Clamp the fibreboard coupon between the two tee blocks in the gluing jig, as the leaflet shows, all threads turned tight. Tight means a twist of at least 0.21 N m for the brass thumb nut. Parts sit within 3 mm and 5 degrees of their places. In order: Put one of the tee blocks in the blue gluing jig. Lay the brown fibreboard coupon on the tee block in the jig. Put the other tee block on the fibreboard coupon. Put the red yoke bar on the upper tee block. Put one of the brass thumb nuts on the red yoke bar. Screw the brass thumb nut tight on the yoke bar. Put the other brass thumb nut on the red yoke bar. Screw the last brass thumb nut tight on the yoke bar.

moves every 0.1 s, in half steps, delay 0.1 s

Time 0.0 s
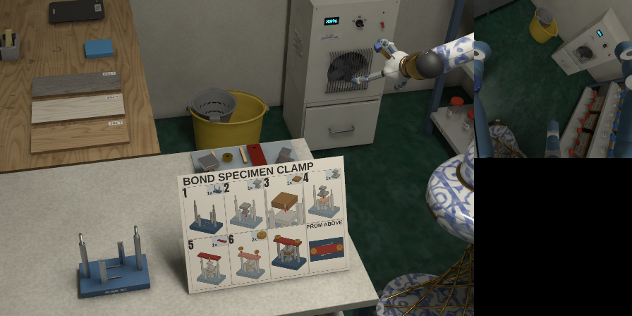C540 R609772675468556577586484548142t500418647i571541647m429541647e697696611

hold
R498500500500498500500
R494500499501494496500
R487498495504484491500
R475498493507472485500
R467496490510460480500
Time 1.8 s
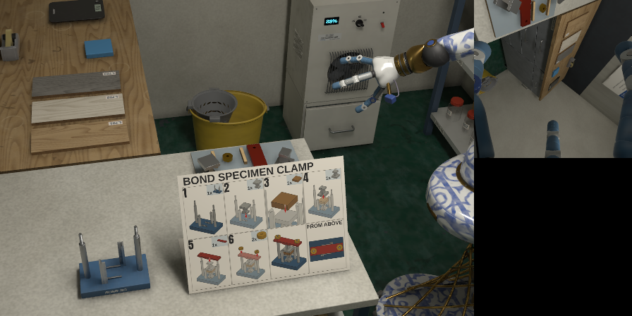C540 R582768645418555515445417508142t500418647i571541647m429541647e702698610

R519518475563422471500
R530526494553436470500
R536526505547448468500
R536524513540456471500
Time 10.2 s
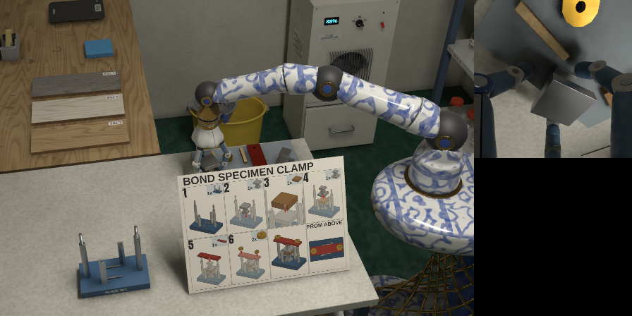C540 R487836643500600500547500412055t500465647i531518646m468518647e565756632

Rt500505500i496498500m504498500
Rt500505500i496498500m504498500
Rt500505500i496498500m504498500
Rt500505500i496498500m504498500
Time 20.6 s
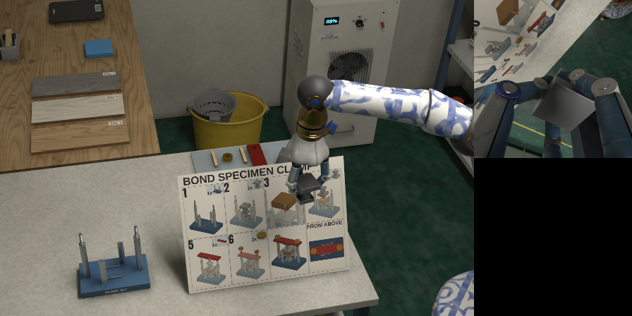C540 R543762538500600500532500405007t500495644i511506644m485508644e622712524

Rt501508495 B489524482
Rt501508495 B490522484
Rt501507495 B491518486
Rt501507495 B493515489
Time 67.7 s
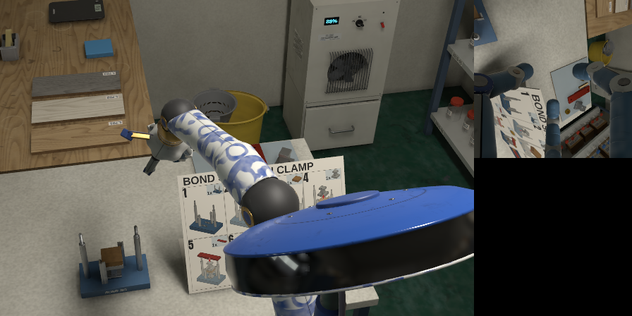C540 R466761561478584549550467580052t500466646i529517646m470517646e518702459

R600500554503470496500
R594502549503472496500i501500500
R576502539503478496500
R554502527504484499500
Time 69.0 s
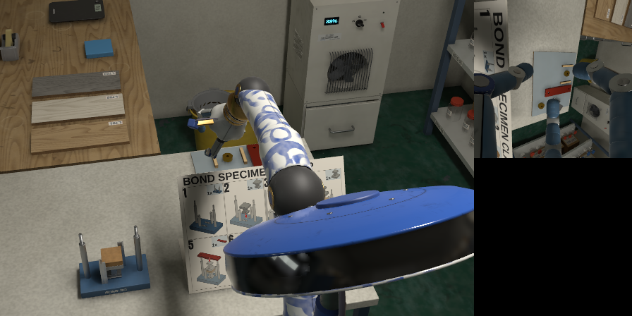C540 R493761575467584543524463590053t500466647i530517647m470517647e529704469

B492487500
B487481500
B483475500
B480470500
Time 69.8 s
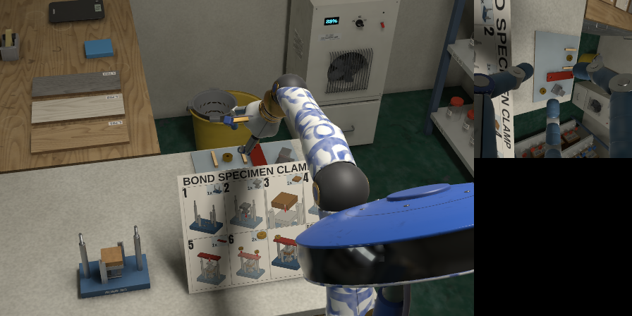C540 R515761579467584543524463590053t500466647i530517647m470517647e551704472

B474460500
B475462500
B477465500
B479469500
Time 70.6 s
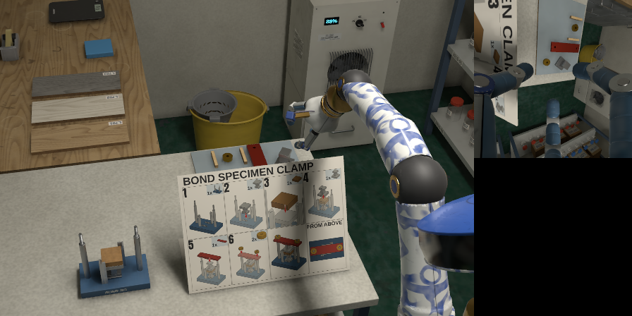C540 R548761584467584543524463590053t500466647i530517647m470517647e584704477

B498496502
B498495505
B497490510
B496485515
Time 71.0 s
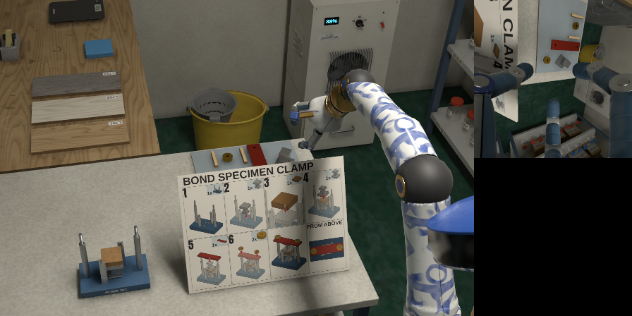C540 R549761584467584543523463590053t500466647i530517647m470517647e586704477

B495479520
B493475524
B492471528
B491467531
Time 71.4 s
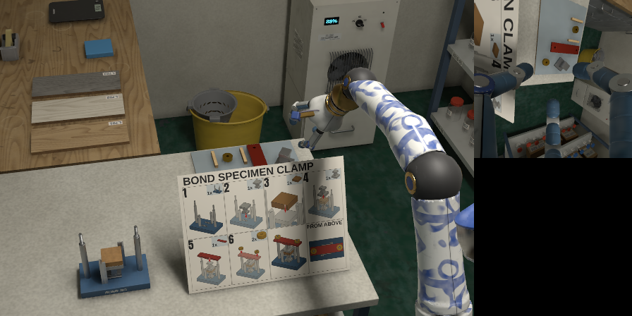C540 R549761585464584541518463591053t500466647i530517647m470517647e591704480

B491462535
B490459539
B489456542
B488453544
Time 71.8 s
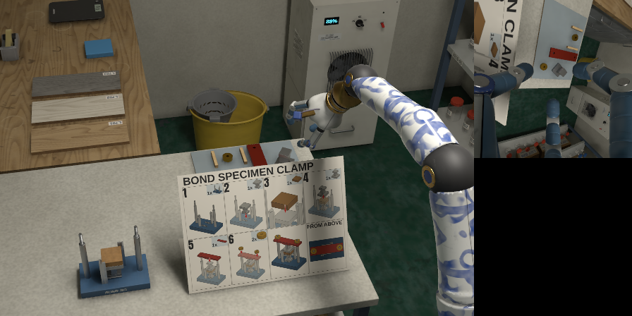C540 R547761586461584537509463593053t500466647i530517647m470517647e600704486

B487451546
B487449547
B487448548
B487447550
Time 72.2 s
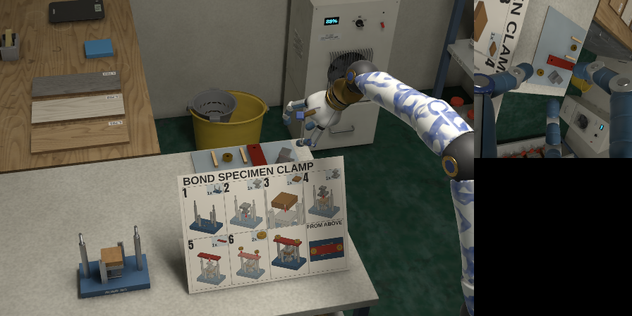C540 R546761586456584532497463593053t500466647i530517647m470517647e611704495

B487447550
B487447549
B487448549
B488449548
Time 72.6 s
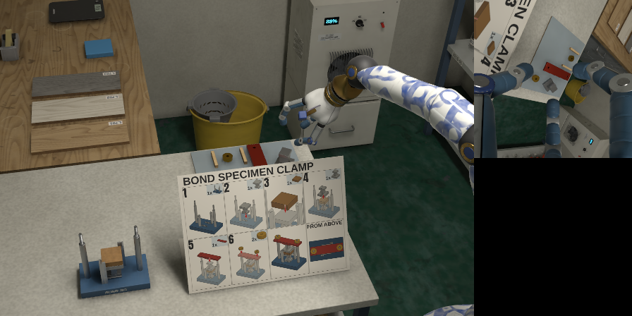C540 R543761588452584525484463592053t500466647i530517647m470517647e622704506

B488451546
B488453544
B489456541
B490459539
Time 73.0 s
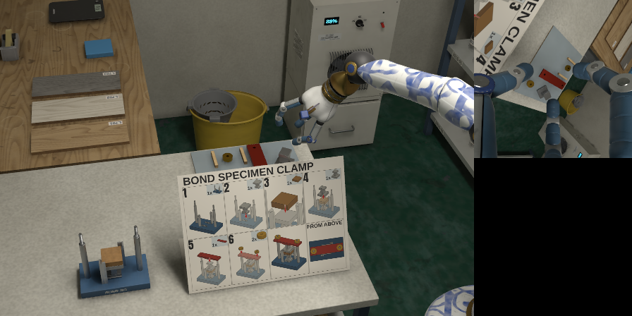C540 R541761588449584518471463589053t500466647i530517647m470517647e630704518

B490462536
B491466532
B492470528
B493475524
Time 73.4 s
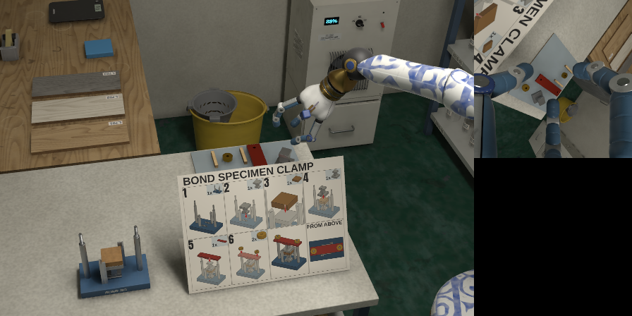C540 R539761588447584513462463585053t500466647i530517647m470517647e635704528

B494479519
B496484515
B497489510
B498494505
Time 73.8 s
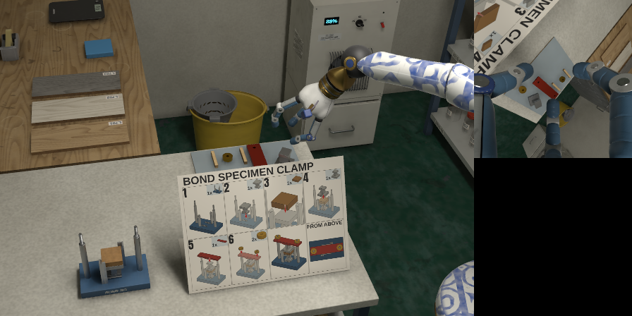C540 R538761589447584509457463583053t500466647i530517647m470517647e637704534

hold
hold
hold
R503514517504496499500
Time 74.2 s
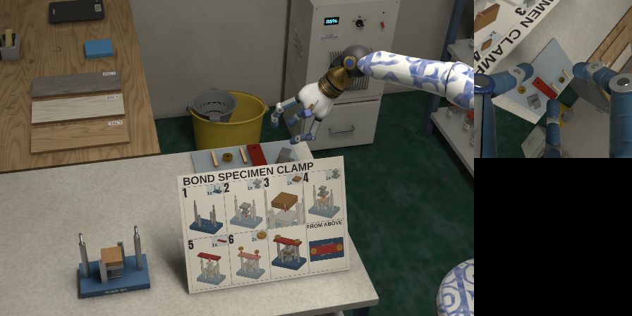C540 R538761589447584509456463582053t500466647i530517647m470517647e637704535

R508530534508492500500
R510548555511490498500
R514560566515488497500
R512566574517484497500
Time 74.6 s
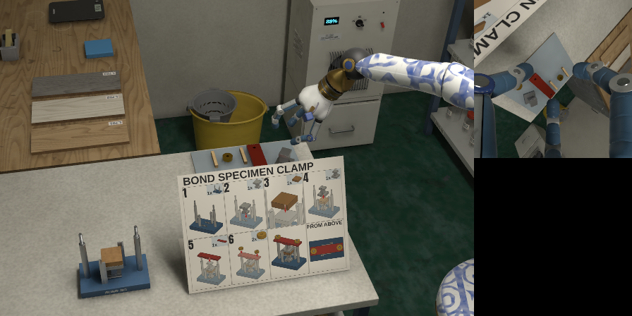C540 R539767595447584510452460578053t500466647i530517647m470517647e636705538

R514568576517484497500
R515570578517484495500
R516570576517484495500
R516570576517484495500
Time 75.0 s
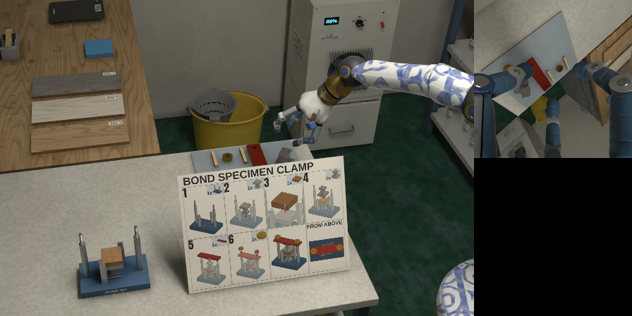C540 R542781611447584514442453567053t500466647i530517647m470517647e633710548

R515568578517486495500
R516568576517486495500
R516570576519484496500
R516570576517484495500
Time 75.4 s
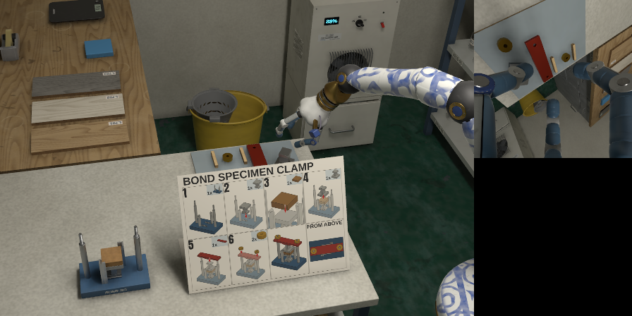C540 R545795627449584517433448554053t500466647i530517647m470517647e630719559

R514568576517484495500
R513570572517486497500
R512568563515488497500
R510558541509492498500
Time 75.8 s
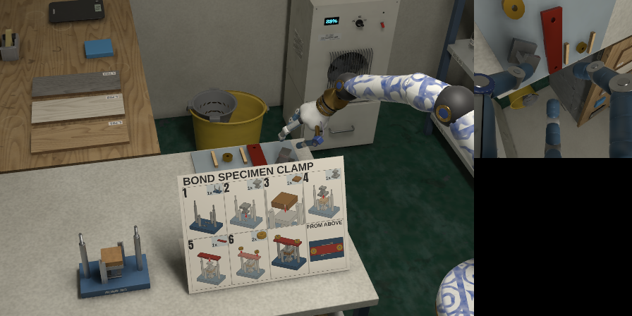C540 R548810643449583521426445539053t500466647i530517647m470517647e628730570

R504544519504496499500
R501524504
R500510500502500500500
hold
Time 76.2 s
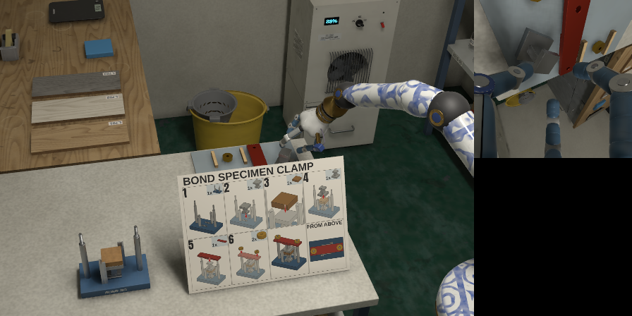C540 R549820649449583522424444533053t500466647i530517647m470517647e628737576

hold
R494516499
R490534500500502500500
R490544500
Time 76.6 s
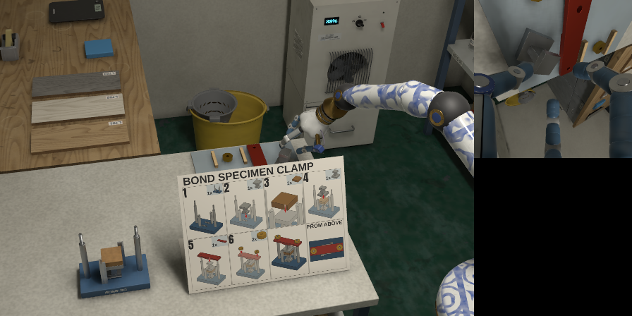C540 R549821649449583522424444533053t500466647i530517647m470517647e627737576

R496542499
R498534500
R500526500
R500514500
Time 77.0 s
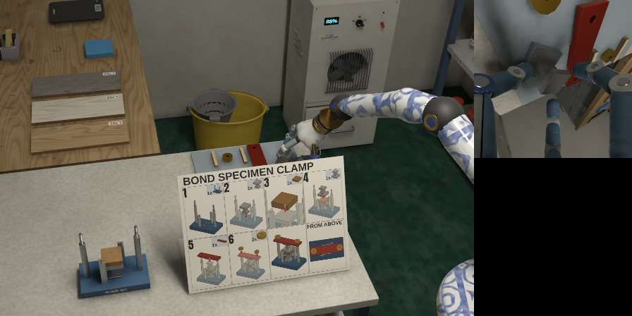C540 R548830649449583523424444534053t500466647i530517647m470517647e626742578

hold
hold
Rt500504500i497499500m503498500
Rt500506500i495498500m505497500
Rt500507500i495497500
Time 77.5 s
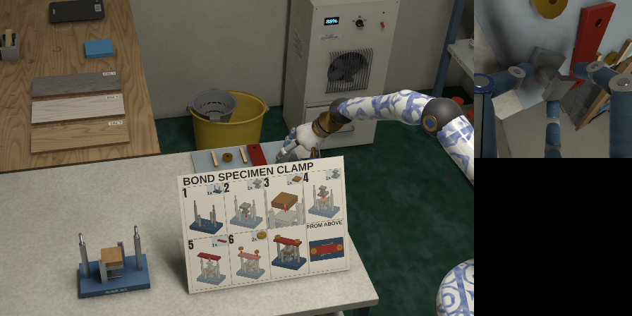C540 R547832649449583523424444534051t500467647i530517647m471517647e626743578

Rt500506500i495497500m505497500
Rt500506500i495497500m500500499
Rt500506500i495497500
Rt500506499i499500499
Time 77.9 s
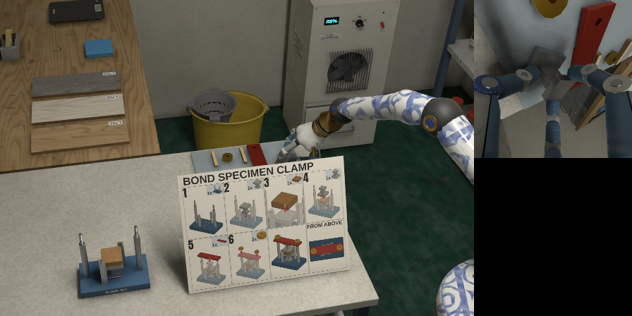C540 R548832649449583523424444534039t500475647i524514647m474515647e626743578

R500500500t500506499i500500499
Rt500506499
Rt500505500m500501500
Rt500503499i494497498m505497499
Rt500510494i483491492m516491494
Rt500517489i475486486m525486488
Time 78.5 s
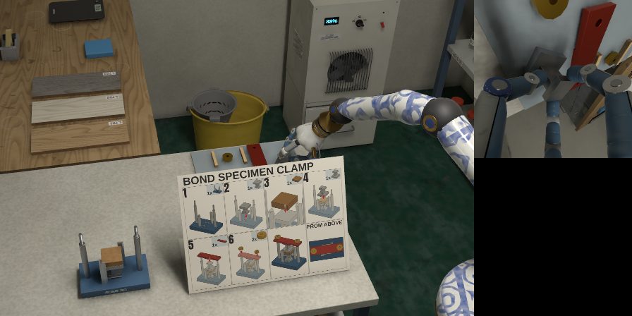C540 R548832648449583523424444534034t500483647i523513646m473516646e626743578

Rt500518489i474486485m526486486
Rt500516492m526487487
Rt500514493
Rm526488487
Rt500514492
hold
R500494500
R500474500i474489486
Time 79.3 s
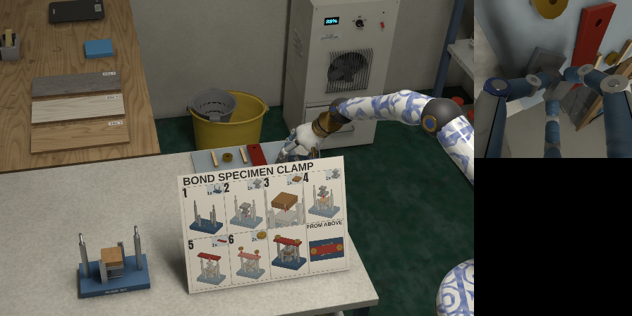C540 R547832649449583523424444534027t500487644i521510645m475513646e626743578

R500448500
R500416498
R500392498i473491486m526490487
R500382498
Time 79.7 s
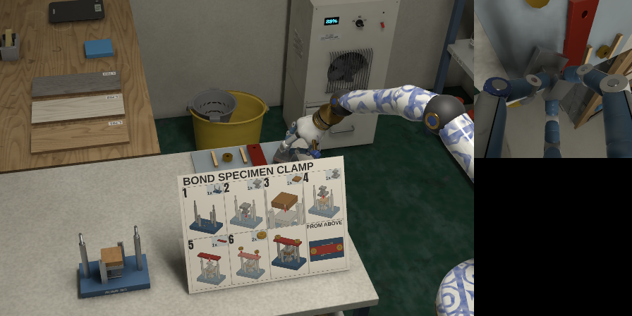C540 R547823648449583523424444534026t500487644i521509645m475512646e626739576

R501382496
R502382492500498500500
R503382486500496500500t500513493i473491485m527490486
R505386476500494500500
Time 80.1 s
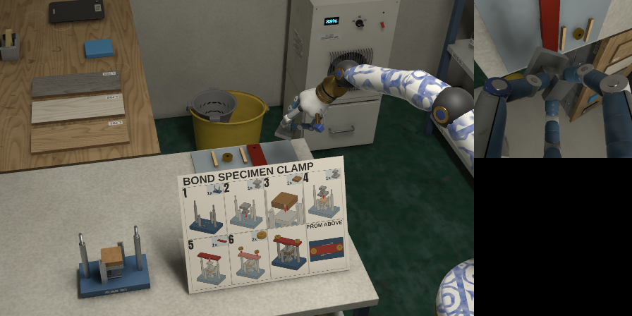C540 R548799648449583523424444534026t500487644i521510645m475513646e628730570

R505390466500492500500
R507394453500490498500
R508402438498486498500
R511414425498482498500t500512494i472491485m528490486
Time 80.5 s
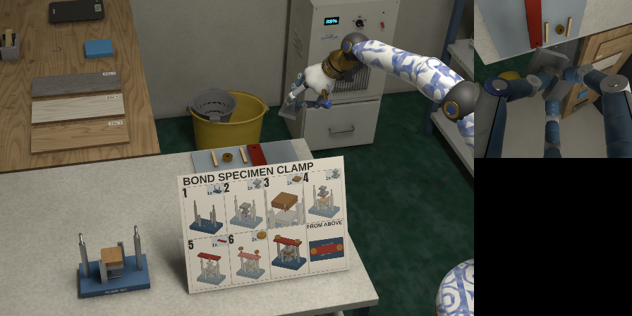C540 R549776641449583520422445529026t500488644i521510645m475513645e631722565

R511426412499480496500
R513442403499478496500
R514456397498476498500
R515468393498476498500t500511494i471491484m528490485
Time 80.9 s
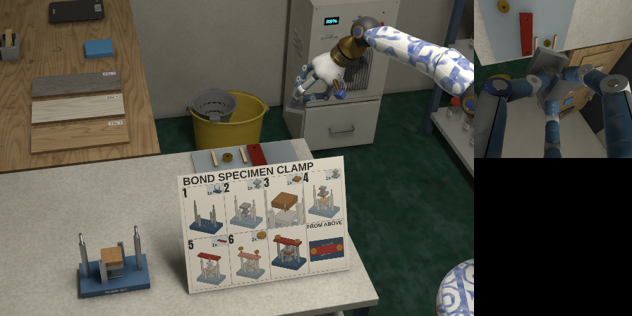C540 R551761624449585513417447519026t500488644i521510645m475513646e637712555

R515478389498474498500
R516488387498474498500
R516494387498474498500
R516496387498474500500
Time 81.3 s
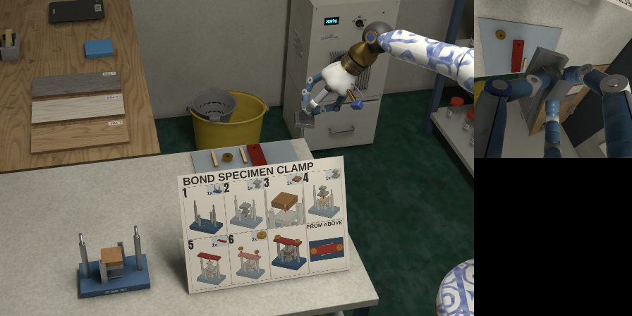C540 R554757601448585504415448504026t500487644i521510645m475513645e646703543

R516498387498474500500
R516500387498472500500t500510495i470492483m529490485
R516500387498472502500
R514500387498474502500
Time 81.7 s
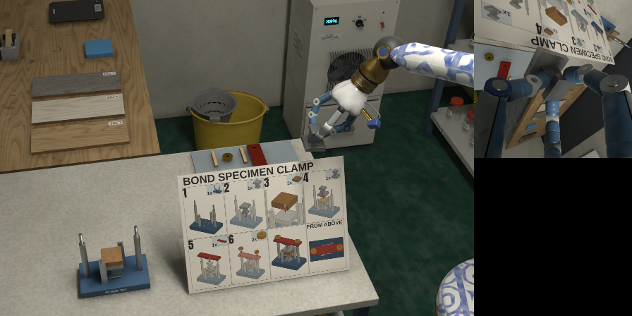C540 R558756577448585494415448489026t500487644i521510645m475513645e654698531

R516498387499474504500
R515498389499474504500
R514498397497476504500
R511500414498480502500t500509495m530491484
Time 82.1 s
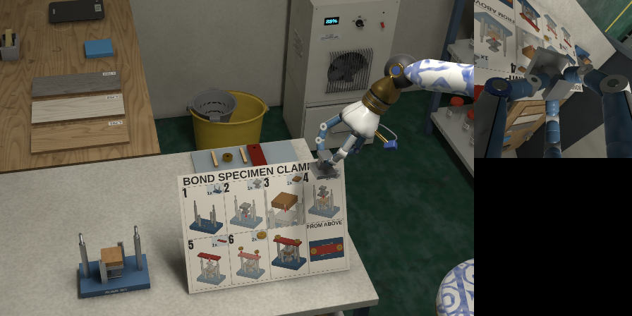C540 R561757554448584484420446474027t500487644i521510645m475513645e662695521

R508500440498486502500t500509496
R506498471500492502500i470493484
hold
hold
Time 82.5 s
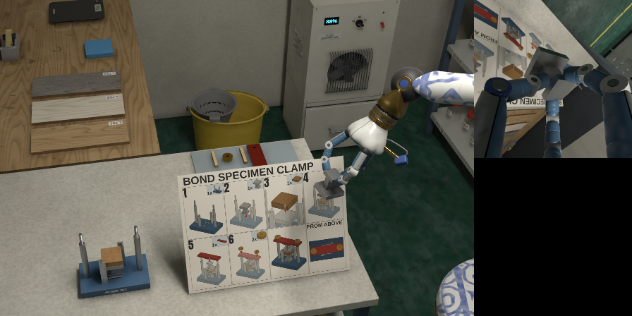C540 R563757540449583478424444466027t500487644i521510645m475513645e666695516

R500498500
hold
B501504497
Rt501508496 B503510490
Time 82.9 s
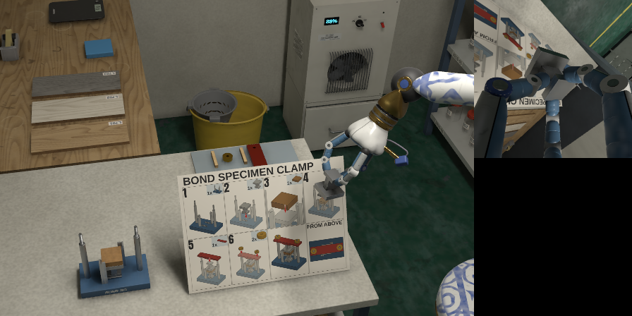C540 R563757540449583478424444466027t500487644i521510645m475513645e666695516

Ri470494484 B506519482
R500498498 B509526474
B511534467
B513540461
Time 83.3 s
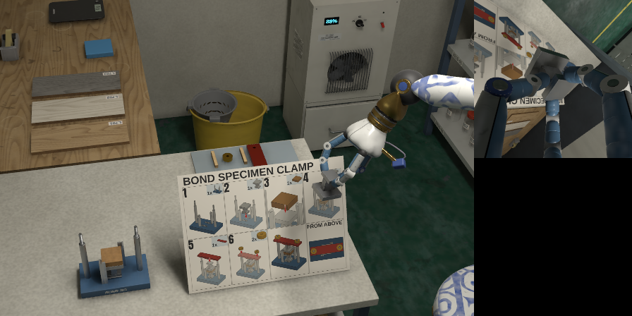C540 R561757539448583481422444470027t500487644i521510645m475513645e663695510

B516546455
B518552449
Rt501507497 B520557444
Rt501507497 B522560441
